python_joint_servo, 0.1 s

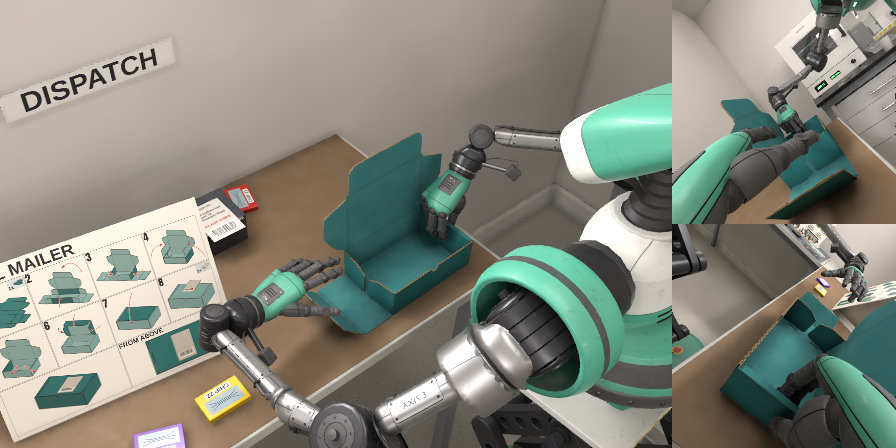R joints 50 45 -59 93 93 -68 -60, 445 -117 42, 0 0 -100, -6 100 0, 3, tips 16 35 124, 24 53 125, 6 52 125, -11 43 56, -22 42 51. L joints 27 48 -24 71 128 -86 -95, 447 245 81, 2 -62 -78, -2 78 -62, 49, tips 77 -70 97, 25 -128 112, 6 -140 114, -16 -106 119, -37 -103 100. Torso joints 326. Base. Camera -246 799 1137, 54 -48 -69, -65 -76 1
right.servo_j([0.873, 0.791, -1.033, 1.623, 1.625, -1.195, -1.051])
right.gripper.move(0.003)
right.move_thumb(0.016, 0.035, 0.124)
right.move_index(0.024, 0.053, 0.125)
right.move_middle(0.006, 0.052, 0.125)
right.move_ring(-0.011, 0.043, 0.056)
right.move_little(-0.022, 0.042, 0.051)
left.servo_j([0.465, 0.842, -0.415, 1.248, 2.236, -1.501, -1.664])
left.gripper.move(0.049)
left.move_thumb(0.077, -0.070, 0.097)
left.move_index(0.025, -0.128, 0.112)
left.move_middle(0.006, -0.140, 0.114)
left.move_ring(-0.016, -0.106, 0.119)
left.move_little(-0.037, -0.103, 0.100)
torso.move(0.326)
base.move(0.000, 0.000, 0.000)

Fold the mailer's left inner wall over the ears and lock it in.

right.servo_j([0.872, 0.790, -1.034, 1.621, 1.624, -1.194, -1.053])
right.gripper.move(0.000)
right.move_thumb(0.020, 0.075, 0.102)
right.move_index(0.019, 0.032, 0.115)
right.move_middle(0.005, 0.034, 0.113)
right.move_ring(-0.011, 0.044, 0.055)
right.move_little(-0.021, 0.041, 0.051)
left.gripper.move(0.096)
left.move_thumb(0.021, 0.010, 0.124)
left.move_index(0.024, -0.110, 0.122)
left.move_middle(0.007, -0.109, 0.126)
left.move_ring(-0.010, -0.039, 0.068)
left.move_little(-0.022, -0.038, 0.062)
